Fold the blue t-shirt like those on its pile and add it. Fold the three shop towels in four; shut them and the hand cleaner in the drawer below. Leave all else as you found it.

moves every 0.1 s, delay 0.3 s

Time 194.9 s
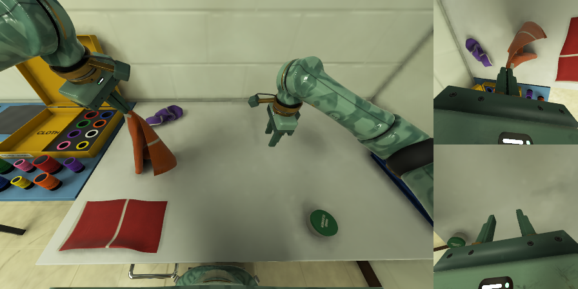C548 R546591335500600510501490600045e601560290 L439558334501592539468538413002e379529276 E500549

L519471497507489495500
L519471496507490495500
L520471496507490494500
L522472497507493494500
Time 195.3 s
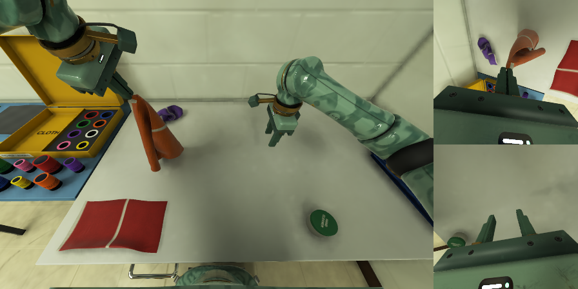C549 R546591335500600510501490600045e601560290 L447546332501588548484548414002e384521279 E500549

L526473497507496495500
L531475496508500495500
L535476496509503494500
L536478496510505494500
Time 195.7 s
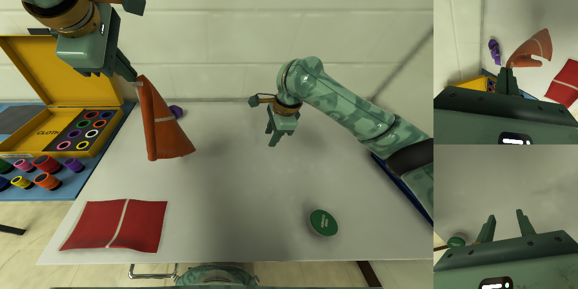C548 R546591335500600510501490600045e601560290 L455535331501582557498557418002e390512281 E500549

L534479496510505495500
L529482496508504496500
L521486497505502497500
L511492498503501498500
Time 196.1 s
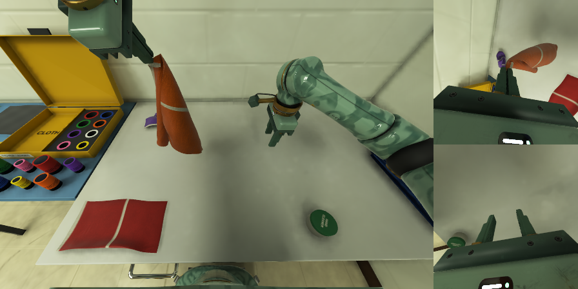C548 R546591335500600510501490600045e601560290 L470525330510574566500567425002e397507284 E500549

hold
hold
hold
hold
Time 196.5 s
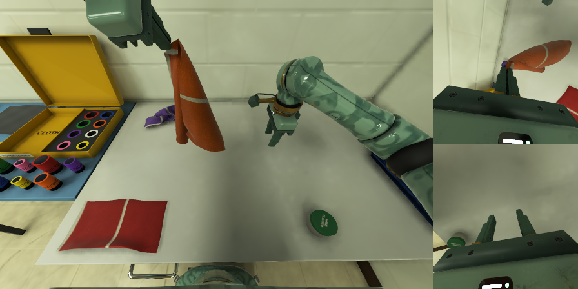C548 R546591335500600510501490600045e601560290 L477520329514569571500571430002e400504285 E500549

hold
hold
L499500499
hold
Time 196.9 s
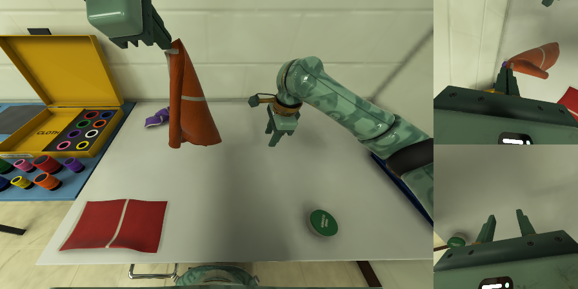C548 R546591335500600510501490600045e601560290 L477520329514569571500571430002e400505285 E500549

hold
hold
hold
hold
